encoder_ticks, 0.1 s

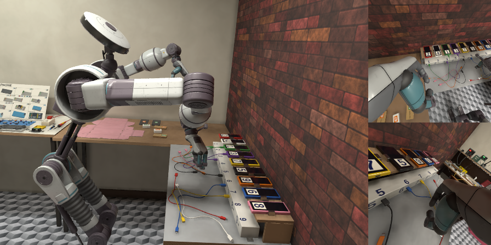R joints 125 19 -122 116 -102 99 -11, 581 -65 92, 2 -4 -100, 31 -95 4, 4, tips 25 41 133, 27 76 136, 9 54 93. L joints 150 99 -98 115 -69 94 -140, 454 484 419, -34 -48 -81, -91 -6 42, 9, tips 24 -37 133, 26 -80 135, 9 -54 93. Torso joints 462. Base. Camera 435 -1366 707, 4 96 -28, 100 -2 6
3473,2260,662,3371,891,3174,1926,4,25,41,133,27,76,136,9,54,93,3755,3177,934,3359,1267,3119,453,9,24,-37,133,26,-80,135,9,-54,93,462,0,0,2048

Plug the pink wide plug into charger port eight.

3470,2196,663,3382,837,3151,1869,4,25,41,133,26,76,135,9,54,92,3754,3178,932,3359,1266,3117,452,9,24,-37,133,25,-80,135,9,-54,93,463,0,0,2048
